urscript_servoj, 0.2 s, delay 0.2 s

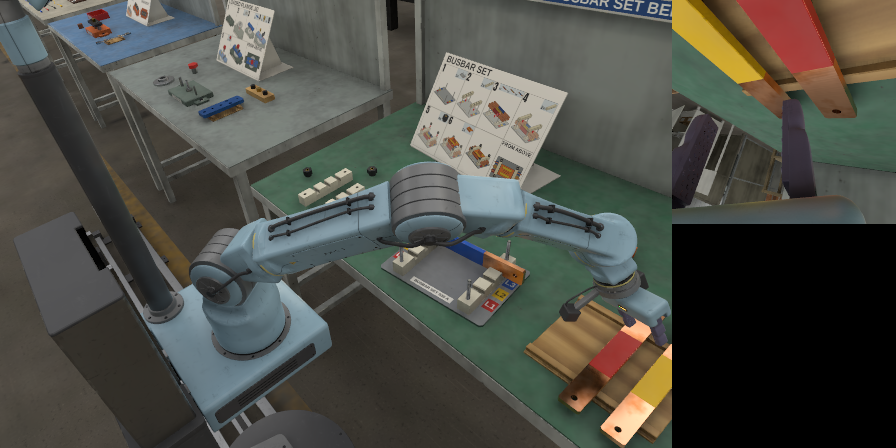R joints 58 59 29 72 -67 45 -2, 565 -511 88, 21 -39 -90, 32 90 -31, 51. Torso joints 564. Camera -119 -666 824, 42 65 -63, 78 -62 -12
servoj([1.0113, 1.0215, 0.5086, 1.2518, -1.1614, 0.7803, -0.0418])
rq_move(73)
set_torso([0.564])

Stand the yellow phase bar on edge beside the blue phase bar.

servoj([1.0151, 1.1674, 0.5249, 0.9526, -1.1206, 1.1504, -0.6898])
